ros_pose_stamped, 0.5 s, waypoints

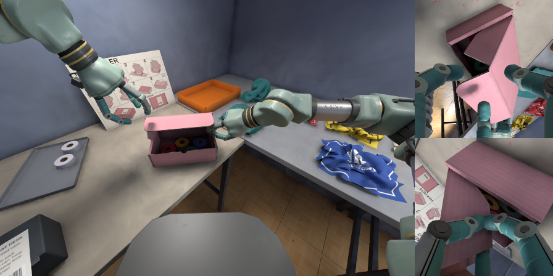R 511 -33 967, 44 64 -64, -90 30 -31, 3, tips 0 -6 145, 5 4 145, -14 6 149. L 471 202 1076, 22 -31 -93, 95 27 13, 56, tips 0 37 147, 31 -18 147, -31 -18 147. Base. Camera 108 -1 1292, 74 -2 -67, -2 -100 0
right_pose: {position: {x: 0.5109, y: -0.0331, z: 0.9668}, orientation: {x: -0.579, y: 0.695, z: 0.116, w: 0.410}}
right_gripper: {position: 0.0026}
right_thumb: {thumb_x: 0.0000, thumb_y: -0.0063, thumb_z: 0.1452}
right_index: {index_x: 0.0049, index_y: 0.0038, index_z: 0.1452}
right_middle: {middle_x: -0.0141, middle_y: 0.0063, middle_z: 0.1490}
left_pose: {position: {x: 0.4712, y: 0.2016, z: 1.0762}, orientation: {x: 0.600, y: 0.776, z: -0.058, w: 0.185}}
left_gripper: {position: 0.0562}
left_thumb: {thumb_x: 0.0000, thumb_y: 0.0366, thumb_z: 0.1470}
left_index: {index_x: 0.0310, index_y: -0.0180, index_z: 0.1468}
left_middle: {middle_x: -0.0311, middle_y: -0.0178, middle_z: 0.1469}
base: {forward: 0.0000, left: 0.0000, turn_left: 0.000}

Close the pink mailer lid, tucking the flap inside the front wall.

right_pose: {position: {x: 0.5106, y: -0.0332, z: 0.9666}, orientation: {x: -0.579, y: 0.694, z: 0.117, w: 0.411}}
right_gripper: {position: 0.0000}
right_thumb: {thumb_x: 0.0000, thumb_y: 0.0001, thumb_z: 0.1423}
right_index: {index_x: -0.0034, index_y: -0.0019, index_z: 0.1395}
right_middle: {middle_x: 0.0028, middle_y: -0.0014, middle_z: 0.1399}
left_pose: {position: {x: 0.4893, y: 0.1112, z: 1.0662}, orientation: {x: 0.656, y: 0.752, z: -0.023, w: 0.055}}
left_gripper: {position: 0.0780}
left_thumb: {thumb_x: 0.0000, thumb_y: 0.0492, thumb_z: 0.1470}
left_index: {index_x: 0.0420, index_y: -0.0243, index_z: 0.1469}
left_middle: {middle_x: -0.0421, middle_y: -0.0241, middle_z: 0.1470}
base: {forward: 0.0001, left: -0.0001, turn_left: 0.000}
